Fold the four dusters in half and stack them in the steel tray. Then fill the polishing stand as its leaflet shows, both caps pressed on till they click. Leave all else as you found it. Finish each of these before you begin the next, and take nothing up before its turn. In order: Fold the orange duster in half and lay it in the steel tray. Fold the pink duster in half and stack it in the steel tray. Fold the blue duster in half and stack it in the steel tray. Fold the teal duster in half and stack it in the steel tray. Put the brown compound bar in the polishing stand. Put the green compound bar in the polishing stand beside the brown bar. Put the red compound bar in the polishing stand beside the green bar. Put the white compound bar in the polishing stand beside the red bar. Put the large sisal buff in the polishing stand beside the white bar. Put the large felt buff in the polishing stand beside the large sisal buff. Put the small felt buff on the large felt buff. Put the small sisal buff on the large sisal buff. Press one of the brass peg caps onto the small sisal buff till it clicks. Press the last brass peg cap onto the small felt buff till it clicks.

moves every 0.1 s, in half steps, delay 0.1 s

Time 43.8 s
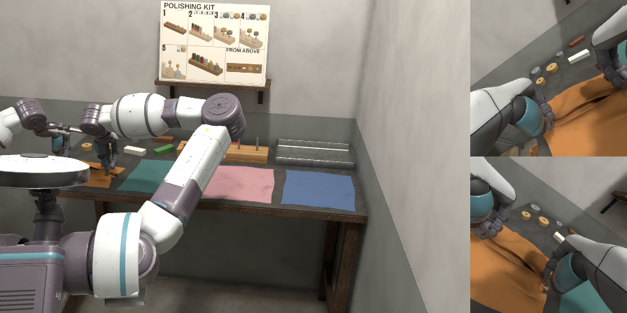C525 R390683616500600499511501599000t522550652i530564651m507563650e497611557 L345682624500600500488500401000t521450652i529432655m506428653e250661535

R497500501t499486500i500516503m499515503
R497502501t500486500i500514501m500512501
R497504501t500488500i500511500m500511500
R497506501
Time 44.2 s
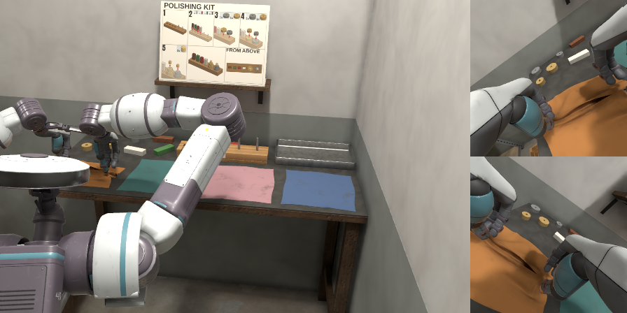C525 R389683616500600499511501599022t521537653i530580655m506579654e497611557 L345682624500600500488500401000t521450652i529432655m506428653e250661535

R497506501
R497506501
R499508502
R499510502
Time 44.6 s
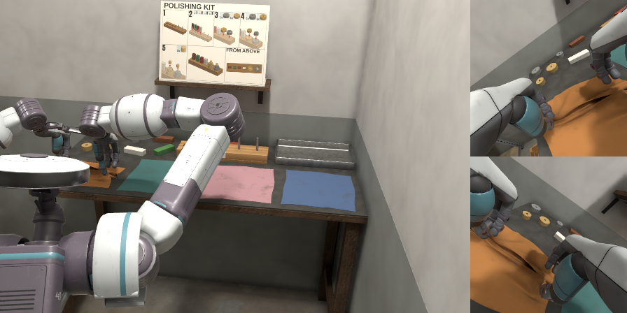C525 R389684616500600499511501599037t521529653i530587655m506586654e496611558 L345682624500600500488500401000t521450652i529432655m506428653e250661535

R498512499
R498514499
R499512502
R499512502
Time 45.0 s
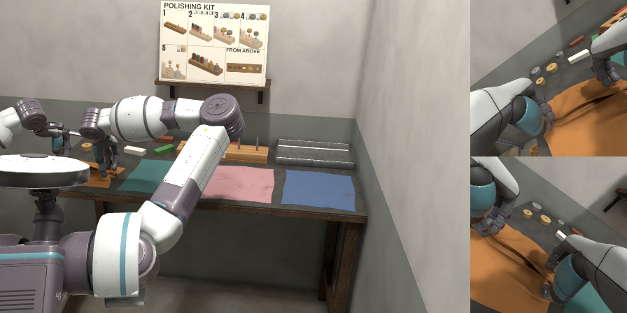C525 R388687616500600499512501599037t521529653i530587655m506586654e496612558 L345682624500600500488500401000t521450652i529432655m506428653e250661535

R500510500
R500506500
R500502500
hold
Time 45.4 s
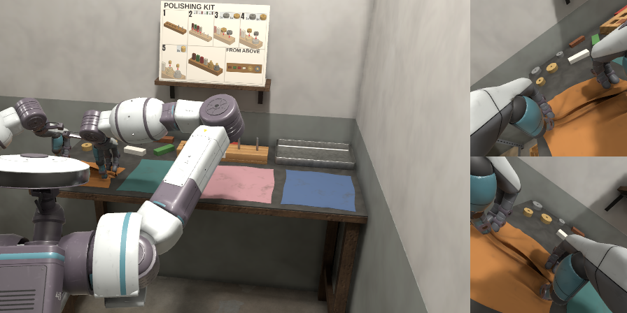C525 R388689616500600499511501599037t521529653i530587655m506586654e496613559 L345682624500600500488500401000t521450652i529432655m506428653e250661535

hold
R500502500t500504500i500497500m500497500
R500504500t500506500i500495500m500496500
Rm500496500
Rt500505500i500495500m500496500
